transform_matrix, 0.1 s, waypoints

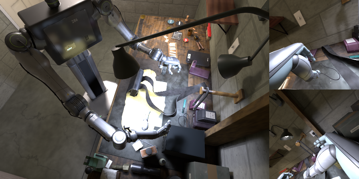R 806 76 1113, -30 93 -21, 95 31 0, 108, tips 18 -7 148, 25 118 149, 5 119 150, -15 120 144, -33 118 125. L 596 509 940, 30 12 -95, -52 -81 -27, 22, tips 18 -28 148, 18 -83 149, 8 -52 88, -11 -48 78, -25 -46 71. Camera 937 -168 1886, -40 30 -87, 66 75 -5
right matrix: -0.065 0.952 -0.299 0.806 0.199 0.306 0.931 0.076 0.978 0.001 -0.209 1.113; gripper: 0.108; thumb: 0.018 -0.007 0.148; index: 0.025 0.118 0.149; middle: 0.005 0.119 0.150; ring: -0.015 0.120 0.144; little: -0.033 0.118 0.125
left matrix: 0.797 -0.522 0.305 0.596 -0.575 -0.810 0.116 0.509 0.186 -0.268 -0.945 0.940; gripper: 0.022; thumb: 0.018 -0.028 0.148; index: 0.018 -0.083 0.149; middle: 0.008 -0.052 0.088; ring: -0.011 -0.048 0.078; little: -0.025 -0.046 0.071

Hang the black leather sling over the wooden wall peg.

right matrix: -0.065 0.952 -0.299 0.806 0.199 0.306 0.931 0.075 0.978 0.001 -0.209 1.113; gripper: 0.110; thumb: 0.017 -0.008 0.148; index: 0.024 0.118 0.149; little: -0.033 0.119 0.125
left matrix: 0.516 -0.811 0.275 0.649 -0.853 -0.517 0.074 0.497 0.082 -0.273 -0.958 0.916; index: 0.018 -0.084 0.150; middle: 0.008 -0.052 0.087; ring: -0.012 -0.047 0.078; little: -0.026 -0.046 0.070
